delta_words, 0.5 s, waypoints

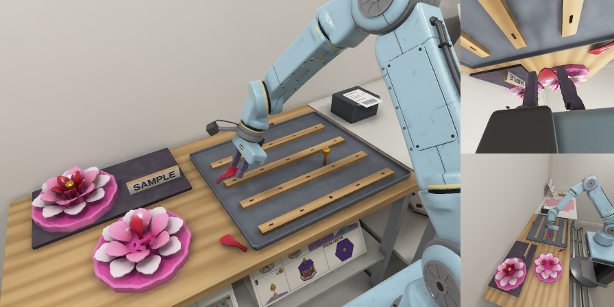R -28 515 656, -43 90 -13, 38 5 -93, 29. Base. Camera 615, -5 59 81, 100 8 0

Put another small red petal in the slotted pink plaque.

R left 143 up 33 near 98 tipaway 17 ccw 7 tipright 30 close 10 B500500500
